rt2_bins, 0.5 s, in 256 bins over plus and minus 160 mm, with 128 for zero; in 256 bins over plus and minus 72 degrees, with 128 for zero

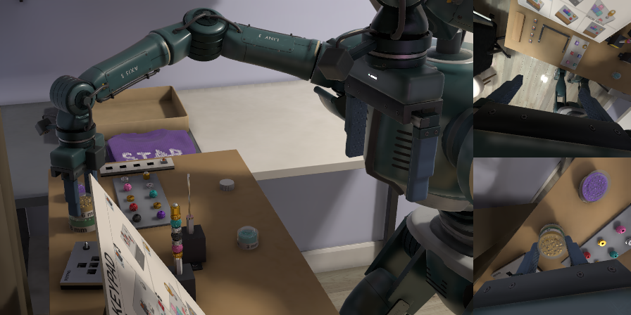R 594 -274 50, 1 1 -100, -68 -74 -1, 49. L 350 302 328, 0 0 -100, 0 -100 0, 110. Base. Camera 763 872 654, -35 -84 -42, -92 39 0

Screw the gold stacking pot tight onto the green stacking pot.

0 128 128 128 128 128 23 160 128 128 128 128 128 128 0 128 128 128
